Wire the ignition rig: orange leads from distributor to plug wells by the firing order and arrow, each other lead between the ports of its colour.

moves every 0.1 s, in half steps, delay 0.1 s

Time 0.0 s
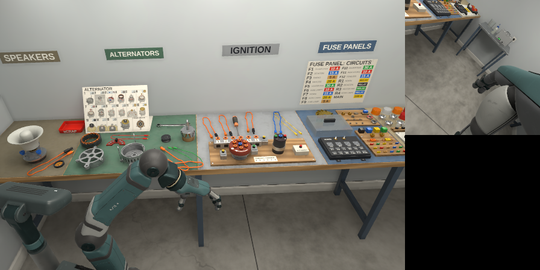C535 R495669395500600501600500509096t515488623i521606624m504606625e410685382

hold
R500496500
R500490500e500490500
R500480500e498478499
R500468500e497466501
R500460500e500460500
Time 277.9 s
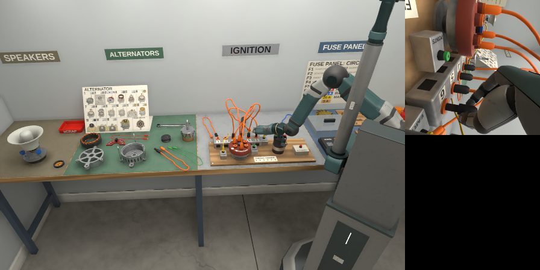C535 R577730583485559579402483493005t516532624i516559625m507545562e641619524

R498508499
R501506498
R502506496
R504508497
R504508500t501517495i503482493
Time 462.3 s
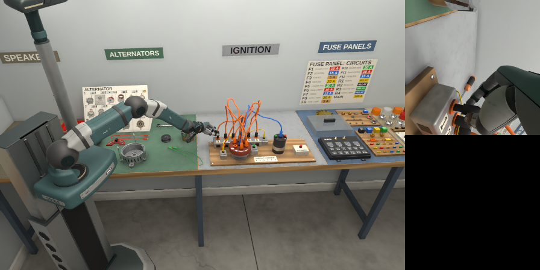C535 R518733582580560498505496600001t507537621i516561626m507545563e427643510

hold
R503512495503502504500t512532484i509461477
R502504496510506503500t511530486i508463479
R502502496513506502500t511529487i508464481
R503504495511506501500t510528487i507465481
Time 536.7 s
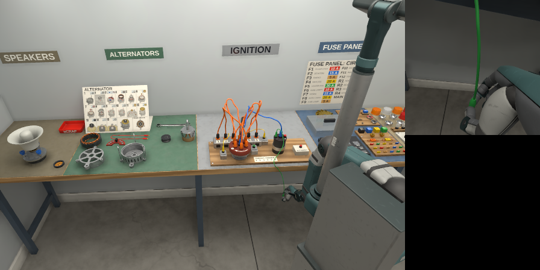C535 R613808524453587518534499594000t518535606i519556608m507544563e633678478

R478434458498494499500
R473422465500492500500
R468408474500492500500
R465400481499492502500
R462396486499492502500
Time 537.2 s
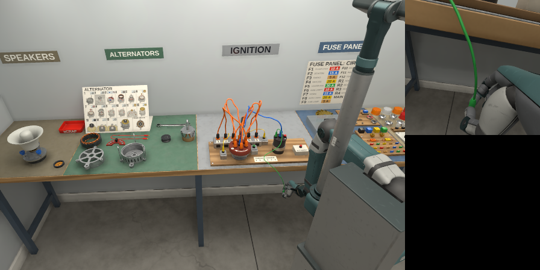C535 R607786515452587514528499596000t518535606i519556608m507545563e628657478

R461394488500492500500
R463396493499492502500
R464396500501494503500
R469398509502498505500
R471400519504500506500
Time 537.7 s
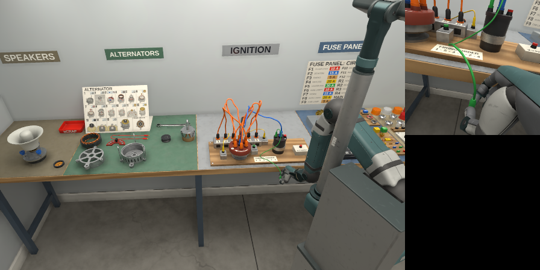C535 R598757513450586512522499598000t518535606i519556608m507545563e624629469

R474404527504500506500
R473408533504502506500
R471420546503502508500
R467436559504502506500
R463458571
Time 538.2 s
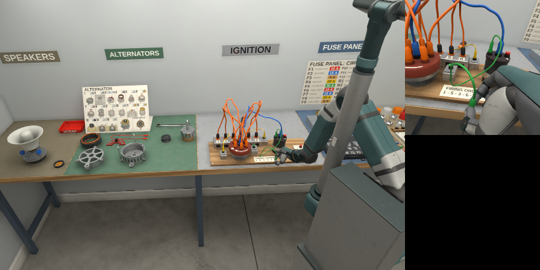C535 R590732523445582516524497597000t518535606i519556608m507545563e627610458

R463478577503500504500
R465496581
R468504580
R470508576
R471510570
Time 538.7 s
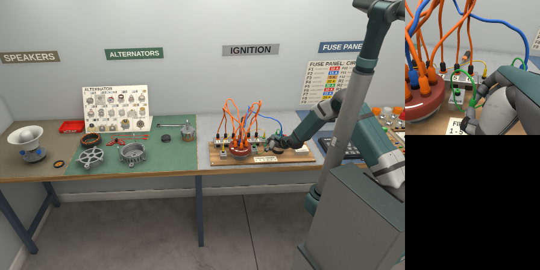C535 R580729545444581517524497597000t518535606i519556608m507545563e625615461

R474512563
R477514551
R483514540
R485512535
R486510533500500500500
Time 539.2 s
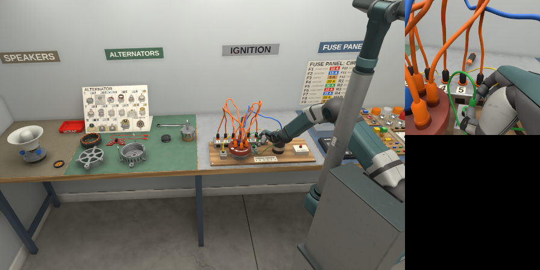C535 R573733559444581516524497597000t518535606i519556608m507545563e622627467

R485510531
R491506518
hold
hold
hold
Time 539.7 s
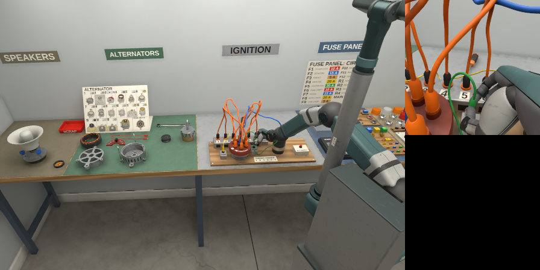C535 R570734564444581516524497597000t518535606i519556608m507545563e621633470

R502506501
R504512500t502517490i504483487
R504514500
R504514500
R503510499
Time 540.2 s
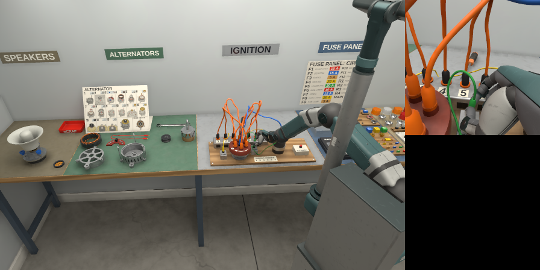C535 R571737565444581517524497597000t518535606i519556608m507545563e621634470

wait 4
R501500498
hold
R501502498
hold
R500504500
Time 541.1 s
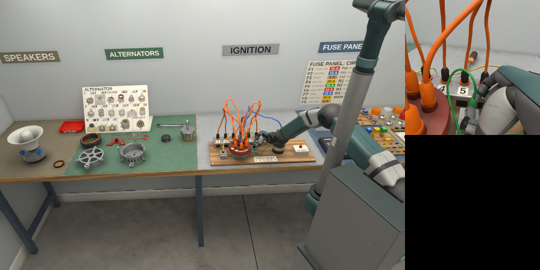C535 R571738564444581517524497597000t518535606i519556608m507545563e621635471

hold
R500502500
R501502498
hold
R500502500
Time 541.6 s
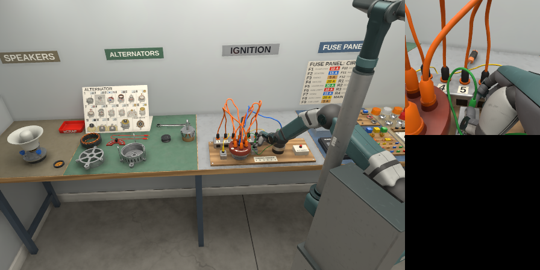C535 R571739564444581517524497597000t518535606i519556608m507545563e620635471

hold
hold
R496500500t502518489i504482486
R493502501t502519488i504481485
R496504500
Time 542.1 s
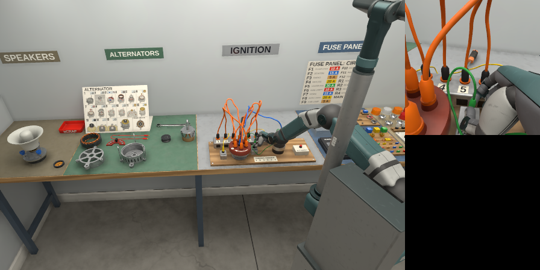C535 R571739564444581516524497597000t518535606i519556608m507545563e620636471

R496508500
R495512502
R493514501
R495514497
R498510495
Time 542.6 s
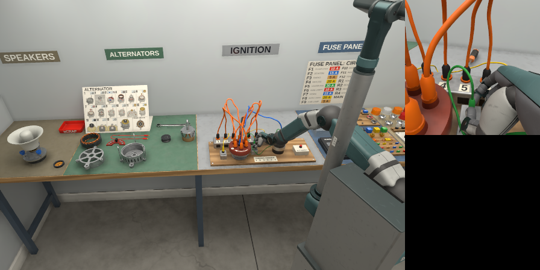C535 R570741564444581516524497597000t517536606i519556608m507545563e620637471

R501510494
R503512495
R501510498
R500510500
R499510497
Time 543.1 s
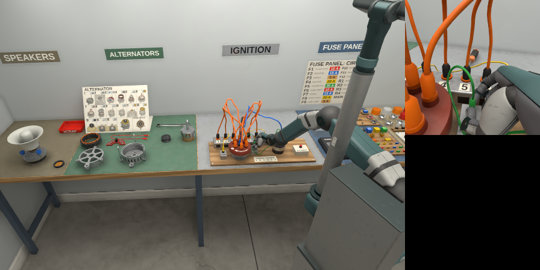C535 R570741564443581517524496597000t517536606i519556608m507545563e620638471

R497510496
hold
hold
R499504497t502510495i502489493
R501500498t500501500i500499500
R501500498t500498500i500502500
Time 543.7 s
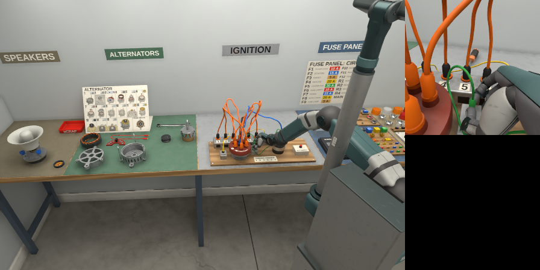C535 R570741564443581517524497597000t517535606i519556608m507545563e620637471

Rt500495501i500504500
Rt500494500i500507499m500499503
Ri499507499m500500506
R500498500t501499500i499504500m500498507
Rm500500506
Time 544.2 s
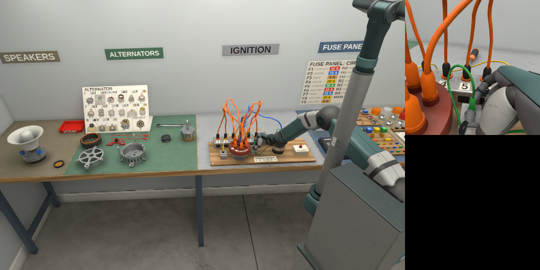C535 R570741564444581516524497597008t517530606i519562607m507544566e620637471

Rm500500505
Ri500499500m500501504
R505492498
R516478494500502500500
R526468492
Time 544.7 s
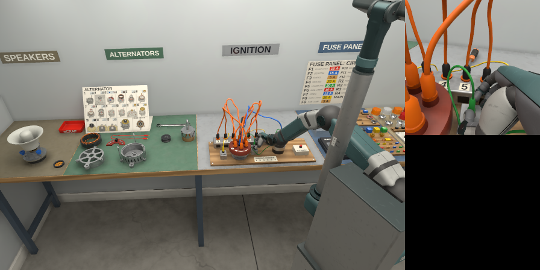C535 R571740564444581516524497597008t517530606i518563608m507544574e620637471

R529464492500504500500
R528460478
R527454458
R528448442
R528448438499498497500
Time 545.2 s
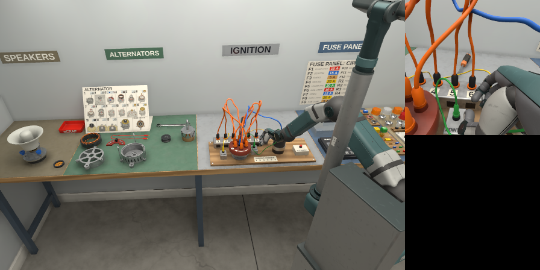C535 R578730559444581518526496596008t517530606i518563608m507544574e624624467

R531448435499496493500
R535446432498492486500
R540444431497486479500
R545442426495482473500
R547440425493480472500
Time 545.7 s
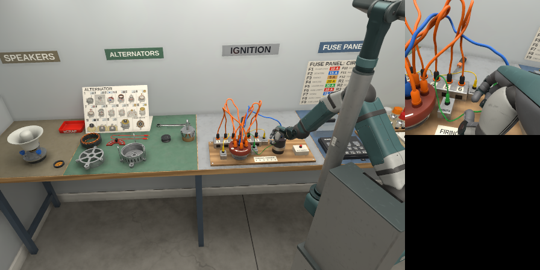C535 R588715541451586515520495598008t517530606i518563608m507544574e630603454

R547440425493480472500
R547442425493478472500
R547442425493478472500
R537454442495482478500
R518478473496490489500
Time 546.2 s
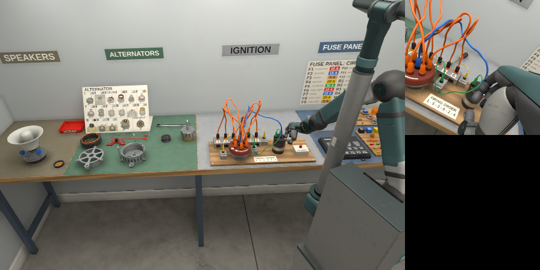C535 R603699520473596504500496600008t517531606i518563608m507544574e640586432

R503496495
hold
hold
B498500497
B491500487
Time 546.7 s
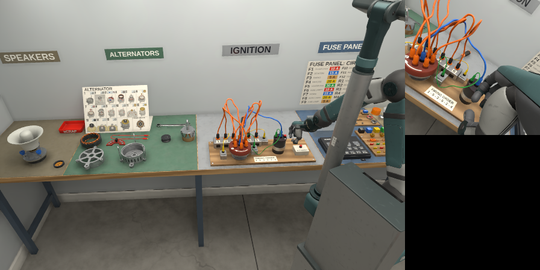C535 R605697516478597501495498600008t517531606i518563608m507544574e642584428

B481500473
R498498499 B472501460
R499498497 B464502448
R503500499 B458502440
R502500501500500500500 B453503434
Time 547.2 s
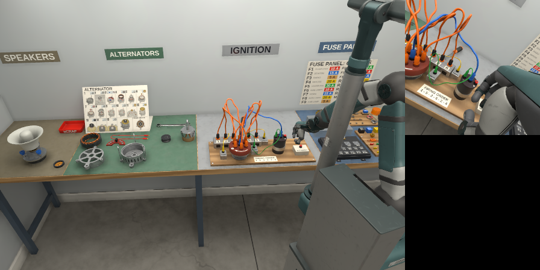C535 R609696515478597504507498600008t517531606i518563608m507544574e635584423

B449503429
R500500500 B448503427
B450503428
B452503432
B456503439
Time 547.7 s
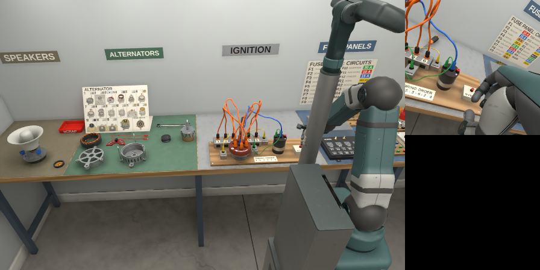C535 R617696512480598510534498594008t517531606i518563608m507544574e618584416

B463502448
R500500500 B471502460
B480501472
B489501486
R500500500 B496501496
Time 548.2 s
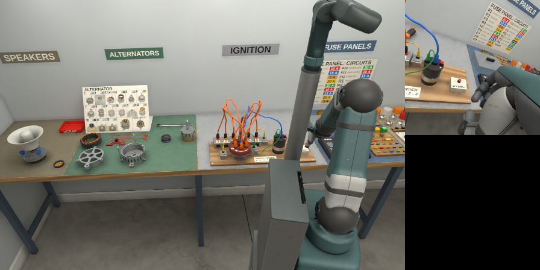C535 R622697508482598513550498586008t517531606i518563608m507544574e605584414

B496501500
B490501500
B483501501
B478501502
B473501503
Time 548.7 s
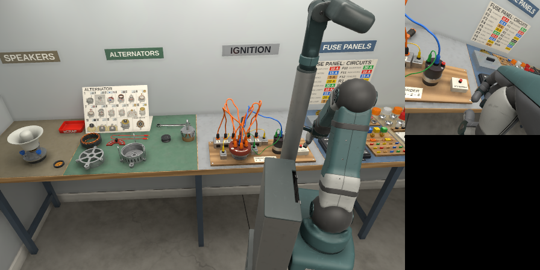C535 R618697508482597513551498586008t517531606i518563608m507544574e600584415

B468500504
B463500505
B458500504
B454500503
B450500504
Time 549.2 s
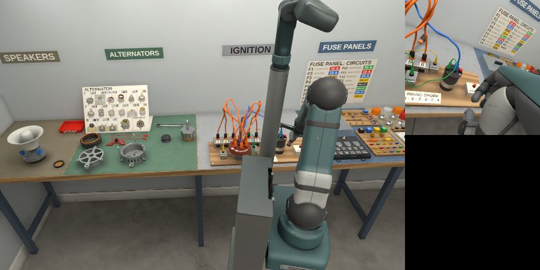C535 R599697512482597513551498586008t517531606i518563608m507544574e581584418

B446500504
B442500504
B439500504
B436499504
B433499504
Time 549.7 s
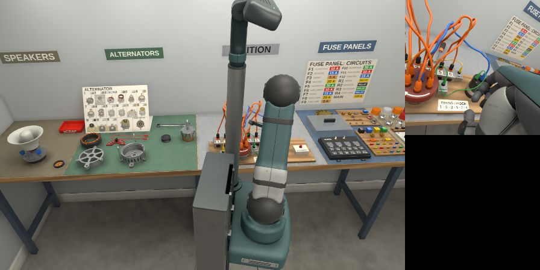C535 R569697518482597513550498586008t517531606i518563608m507544574e551584424

B431499503
B430499502
B429499502
B428500501
B427500501
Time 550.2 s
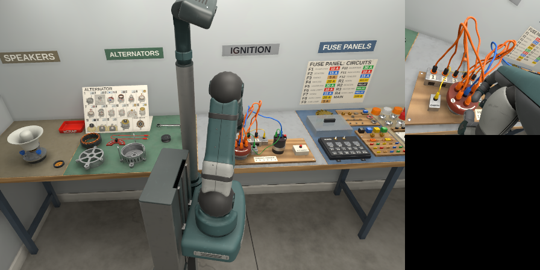C535 R529697525482597513549498587008t517531606i518563608m507544574e513584431

B427500502
B427500502
B428500502
B430500502
B432500502
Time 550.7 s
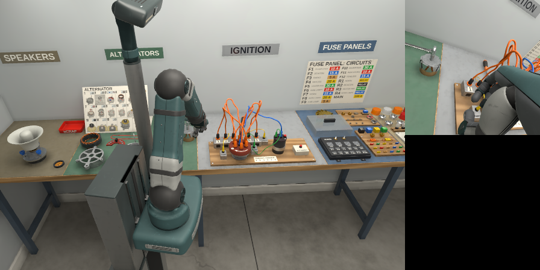C535 R489697532482597513549498587008t517531606i518563608m507544574e473584438

B433500502
B435499502
B439499502
B442500500
B445500499
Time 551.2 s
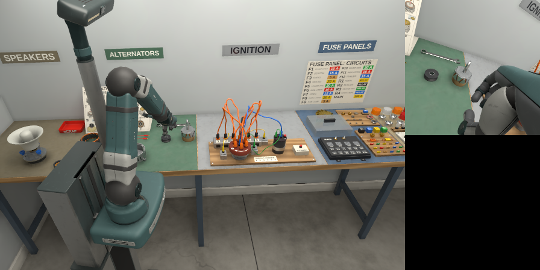C535 R451697538482598512548498588008t517531606i518563608m507544574e437584443

B450500501
B454500502
B458500502
B463500501
B468500501
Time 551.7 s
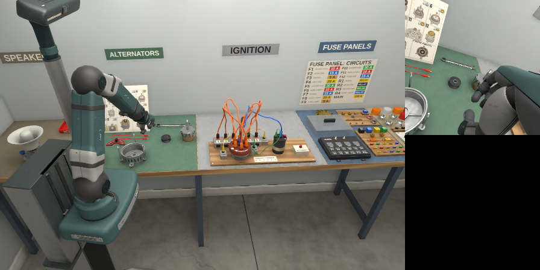C535 R424697542482598512548498588008t517531606i518563608m507544574e410584448

B473500501
B478500501
B483500500
B489500500
B495500500
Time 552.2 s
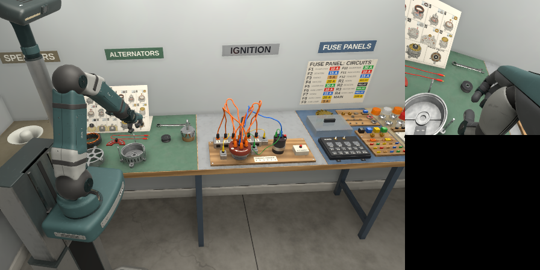C535 R410697544482598512547498588008t517531606i518563608m507544574e396584450

hold
hold
hold
hold
R496526536498490495500
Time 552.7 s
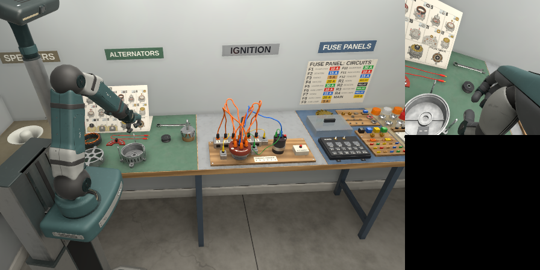C535 R409697544482597512547498588008t517531606i518563608m507544574e395584450

R494552573497480488500t500503499i500497499m500500499
R493568592497478488500t500501500i500499500m499500500
R494570595497480488500t501504499i501496499m500500499
R495570593497480488500t500500501i500500501m500500501
R495570593497480488500
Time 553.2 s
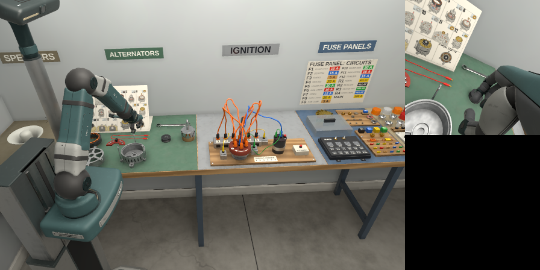C535 R408710562489599507533497594006t518532606i518562607m506544573e397596469

R497572594497480488500
R497572594497478488500t500499500i500501500
R495570593497478488500
R495570593497480488500
R495570593497480488500
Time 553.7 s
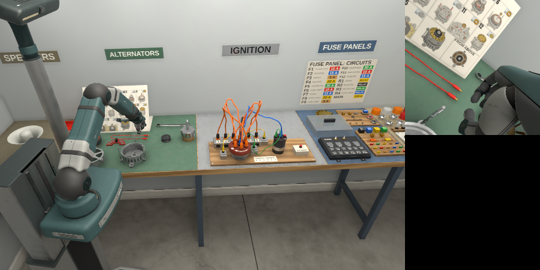C535 R407730588500600501513499599006t518532607i518562608m507544574e397621491

R492568590499480488500
R492556576501484489500
R492542558502488492500
R496524531
R499508511503498499500
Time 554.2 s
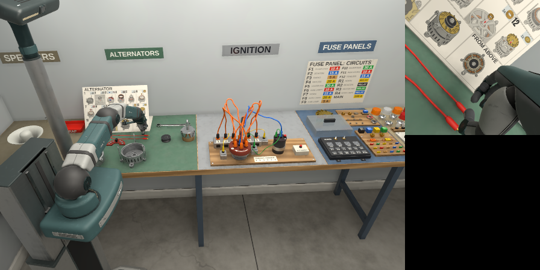C535 R405746609510600499497501600006t518532607i518562608m507544574e396655502

hold
hold
hold
hold
R484518506500498500500
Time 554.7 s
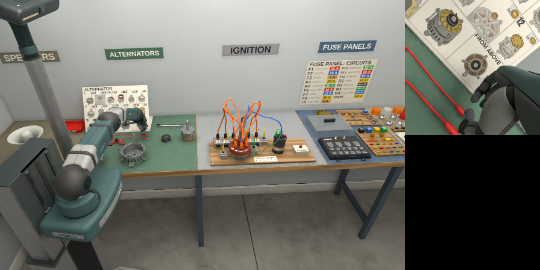C535 R405747611510599500496500600006t518532607i518562608m507544574e396658502

R468536511502496501500
R476538508503496499500
R492528503
R507516499500500500500
R516510499500502500500
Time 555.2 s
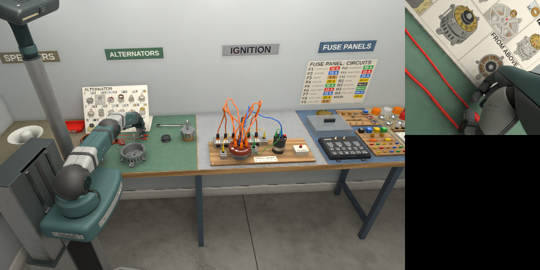C535 R401755612511599501494500600006t518532607i518562608m507544574e394667502

R521504499500504500500
R521502497
R521502497500504500500
R521502499t499500500
R513502500
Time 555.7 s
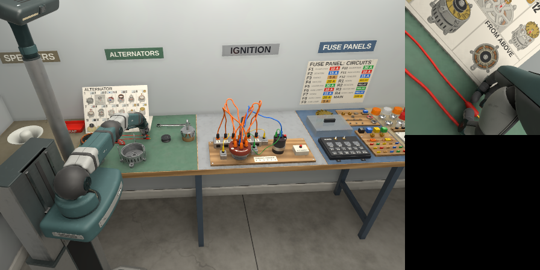C535 R406755612510599500497500600006t518532606i518562608m507544574e396669502

hold
Rt498499500
hold
Rt498505500i500495500
R498504499t499505500
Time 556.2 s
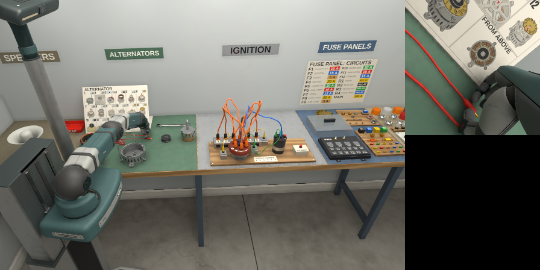C535 R408755612511599500497500600007t518532606i518562608m507544574e397669502

R498506499t500504500i500495500
Rt500502500i501495500
Rt500497500i500499500
Rt500504497i501493496m500500499
Rt501512493i502487492m500500497
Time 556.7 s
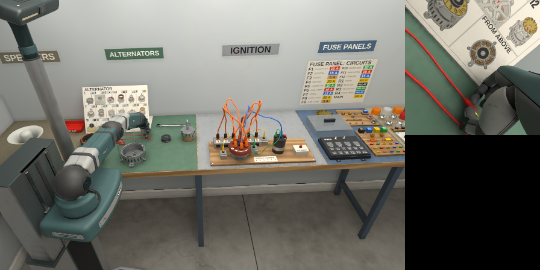C535 R408756612511599500497500600001t518534606i519556608m507544574e397669502

Rt502518490i504483489
Rm500500497
Rm500500497
Rt502518490m500500497
Rm500500497
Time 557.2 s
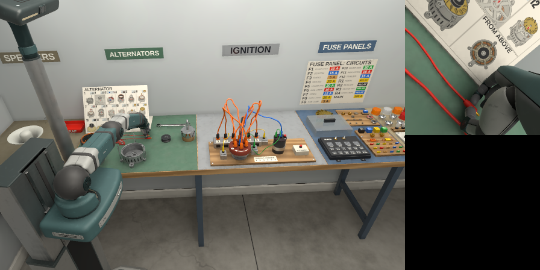C535 R408756612511599500497500600000t517535606i519555607m507544570e397669502

Rm500500497
hold
R500498500m500500497
R498486499
R497464496506496496500t502516490i503485490m500500497
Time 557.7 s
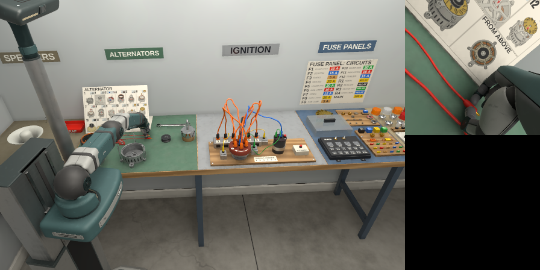C535 R408755612511599500497500600000t517536606i519555608m507544566e397669502

R491440491517486488500t502512493i503488493m500500497
R487422485525480481500t501508496i501492495
R485416480529476476500i502492495m500501498
R485414480531476473500
R483414481531478473500t502510495i502490494m500501500
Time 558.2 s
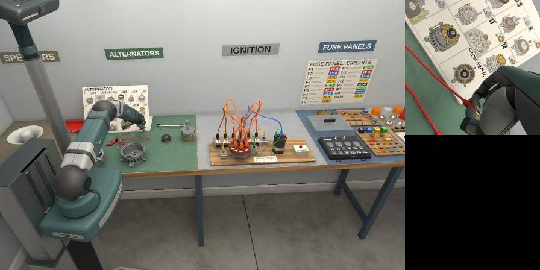C535 R405736610524594524480481596000t517536606i519555608m507545562e396642500

R482412482532480471500t502511494i502489493
R484408483535480468500t502513492i502487491
R484402483538482467500t502515491i503485490
R483394485541486466500t503517490i504484489
R482390487543488465500t503517489i504483488
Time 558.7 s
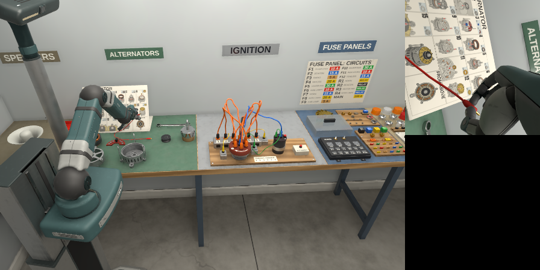C535 R401709606541570558455460580000t517536606i519555608m507545562e392621491

R482388487543490465500
R485384490542494467500i504483488
R488382492541496471500
R495384493535500477500
R499386493529502485500
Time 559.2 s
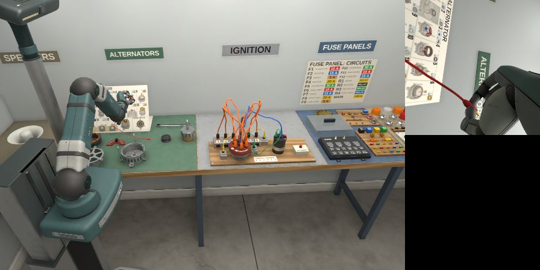C535 R398676604552527581436450558000t517536606i519555608m507545562e389610484

R503384495525502490500t502516490i503485489
R507384495520502494500t502512493i503488492
R512386494517502497500t501507496i501492495m500500499
R512386494517502497500
R514388494517502497500i502492495m499500500
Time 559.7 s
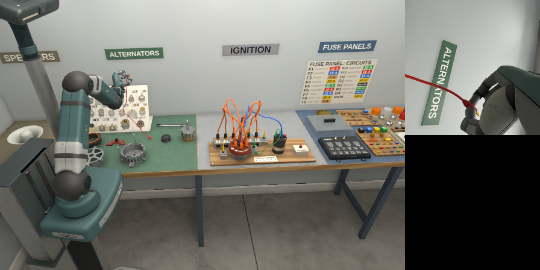C535 R399643602554507584433443548000t517536606i519555608m507545562e389600474

R519390489515504496500m500500501
R530400479514506498500t502509495i502491494
R542410469514508498500t501508496i501492495
R551424464512508499500t502509495i501490493
R558436459510510498500t501508496i501492495
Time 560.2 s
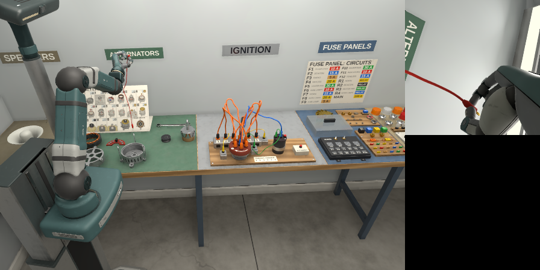C535 R407615597559494581434439543000t517536606i519555608m507545562e391592464

R562446454510512498500
R563454453507512499500
R561460447506512501500
R556466440506510501500
R550470433507510499500
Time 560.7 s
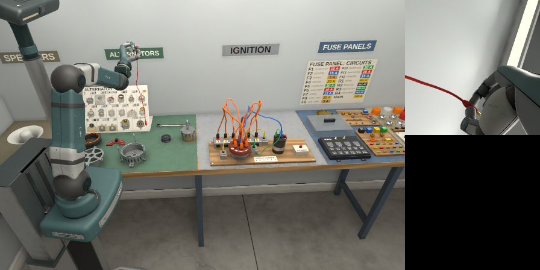C535 R424602583566488574438436545000t517536606i519555608m507545562e394586453

R545476426505510498500t502508496i502491494
R539484419504510500500
R532490415504508500500t502510495i503490493
R526492415504508500500t501512494i502488492
R524494414504508500500t501514493i503487491
